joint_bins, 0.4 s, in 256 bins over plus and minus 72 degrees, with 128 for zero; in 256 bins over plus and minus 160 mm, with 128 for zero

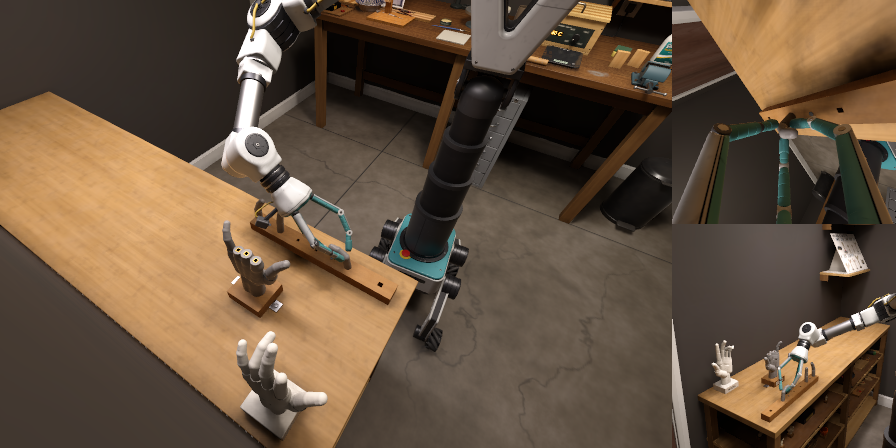R joints 33 57 -61 80 -61 55 -33, 485 -174 71, 5 74 -68, -90 -26 -34, 21, tips 0 -16 200, 15 8 200, -16 9 199. Torso joints 451. Base. Camera 871 -26 653, -60 -25 -76, -43 90 3

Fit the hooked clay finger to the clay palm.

128 128 128 128 128 128 128 0 128 131 128 122 124 128 129 127 128 128 128 128 128
